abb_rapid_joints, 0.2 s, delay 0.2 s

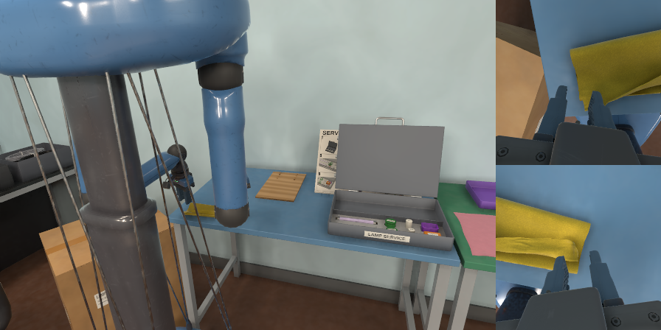R joints -23 -11 118 -8 -97 -9, 387 -118 68, 22 -5 -98, 48 -86 15, 30. L joints -25 -14 121 -10 -98 4, 360 128 67, 20 10 -98, -30 -94 -15, 30. Torso joints 707. Base. Camera -648 -550 647, 87 33 -35, 34 -94 -6
T_ROB_R: MoveAbsJ [-23.0,-11.0,118.0,-7.7,-96.6,-8.7], vmax, fine, tool0;
T_ROB_R: g_MoveTo 29.8;
T_ROB_L: MoveAbsJ [-24.9,-14.5,120.8,-10.0,-98.2,4.4], vmax, fine, tool0;
T_ROB_L: g_MoveTo 29.8;
Set_torso [706.8];
Set_base [0.0,0.0,0.0];

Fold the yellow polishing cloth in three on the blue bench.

T_ROB_R: MoveAbsJ [-16.9,-5.3,114.5,-0.1,-104.8,1.4], vmax, fine, tool0;
T_ROB_L: MoveAbsJ [-17.1,-9.4,118.4,-1.4,-104.9,12.4], vmax, fine, tool0;
Set_base [0.1,-0.1,0.0];
